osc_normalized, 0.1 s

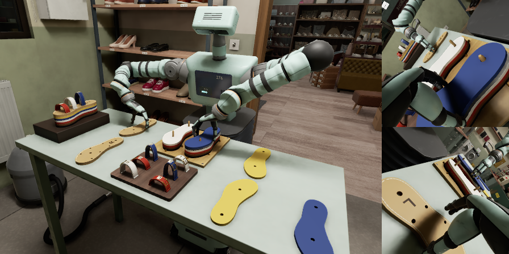R 348 -272 29, 4 1 -100, -1 100 1, 80, tips 13 -7 104, 17 86 105, 3 86 105. L 363 84 61, 7 -1 -100, -1 100 -1, 65, tips 13 -1 104, 18 -76 105, 4 -80 105. Base. Camera 1151 446 473, -81 -44 -40, -49 87 3

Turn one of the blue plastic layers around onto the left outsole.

[0.000, 0.000, 0.000, 0.000, 0.000, 0.000, -0.99, 0.000, 0.000, 0.000, 0.000, 0.000, 0.000, 0.000, 0.000, 0.000, 0.001, -0.001, -0.004, 0.000, 0.000, 0.000, -0.24, 0.000, 0.000, 0.000, 0.000, 0.000, 0.000, 0.000, 0.000, 0.000, 0.000, 0.000, 0.000]
